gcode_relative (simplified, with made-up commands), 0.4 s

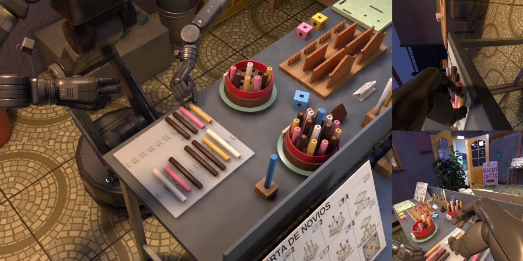R 411 -248 1157, -15 78 -61, 88 39 28, 24, tips 15 27 124, 23 66 126, 7 66 125, -10 40 66, -21 39 60. L 371 55 826, 77 -11 -63, 8 99 -8, 12, tips 15 -28 124, 15 -66 126, 7 -43 74, -10 -40 66, -22 -39 60. Base. Camera 1104 -602 1932, -45 42 -79, 68 73 0

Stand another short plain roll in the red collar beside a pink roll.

T2 G91 G1 X0.2 Y-0.8 Z-0.7 A0.0 B0.0 C0.0 S4.0
T2 M100 (thumb) 0.1 -4.8 0.0
T2 M100 (index) 0.1 5.8 0.1
